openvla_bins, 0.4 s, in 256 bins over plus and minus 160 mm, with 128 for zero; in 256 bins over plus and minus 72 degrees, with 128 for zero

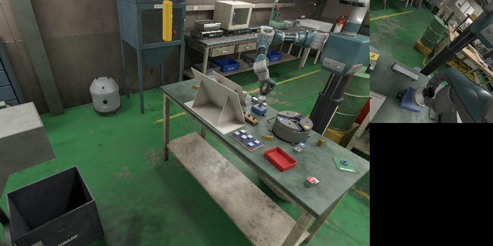R 524 -201 1457, -5 82 57, 90 -21 38, 20, tips 16 29 124, 24 63 125, 6 64 125, -9 40 59, -21 40 53. Base. Camera 1618, 6 -82 -58

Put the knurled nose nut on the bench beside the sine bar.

128 127 128 133 54 76 14 128 128 128 128 128 128 128 128 128 128 129 127 128 128 127 128 128 128
